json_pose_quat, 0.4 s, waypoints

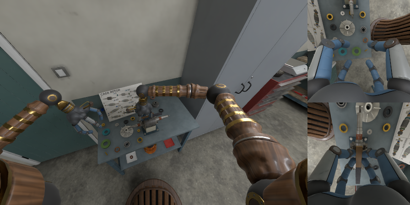R 607 84 205, 1 5 -100, 92 -39 -1, 23, tips 0 -23 176, 20 5 175, 4 19 175, -20 -4 175. L 493 400 283, 0 -42 -91, -47 -80 37, 79, tips 0 49 179, 50 0 179, 0 -50 179, -49 0 179. Base. Head 0 46. Camera 118 5 895, 69 0 -72, 0 -100 0
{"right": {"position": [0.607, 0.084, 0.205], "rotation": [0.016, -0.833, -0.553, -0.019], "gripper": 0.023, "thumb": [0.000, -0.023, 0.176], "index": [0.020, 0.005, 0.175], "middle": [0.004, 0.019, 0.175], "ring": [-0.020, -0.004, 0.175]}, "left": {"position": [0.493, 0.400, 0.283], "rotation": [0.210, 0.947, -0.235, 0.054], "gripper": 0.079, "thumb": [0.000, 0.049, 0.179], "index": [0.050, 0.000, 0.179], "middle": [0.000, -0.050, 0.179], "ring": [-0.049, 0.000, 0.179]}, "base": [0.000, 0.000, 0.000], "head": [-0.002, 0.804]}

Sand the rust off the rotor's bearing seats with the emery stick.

{"right": {"position": [0.604, 0.048, 0.213], "rotation": [0.095, -0.781, -0.608, -0.111], "gripper": 0.007, "thumb": [0.000, -0.014, 0.171], "index": [0.008, -0.012, 0.167], "middle": [-0.007, 0.007, 0.168], "ring": [-0.008, 0.010, 0.168]}, "left": {"position": [0.493, 0.398, 0.284], "rotation": [0.209, 0.948, -0.235, 0.054], "gripper": 0.080, "thumb": [0.000, 0.050, 0.179], "ring": [-0.050, 0.000, 0.179]}, "head": [-0.004, 0.807]}
